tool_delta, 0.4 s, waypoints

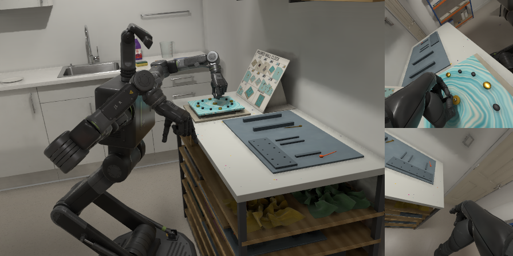R -71 459 1107, 0 100 1, 98 0 -22, 65, tips 15 -9 124, 15 99 126, 7 44 74, -10 40 66, -21 39 60. L 87 574 1931, -11 99 3, -32 -6 95, 1, tips 17 -34 106, 18 -58 108, 7 -44 67, -10 -42 59, -21 -40 54. Base. Camera 645, -3 36 93, 100 7 0

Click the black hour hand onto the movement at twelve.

R500500500500500500499t500500500i500504499m500500499r500500499l500500500 L501501508507501496499t499498498i501503498m500500500r500500500l500499500 B500500500
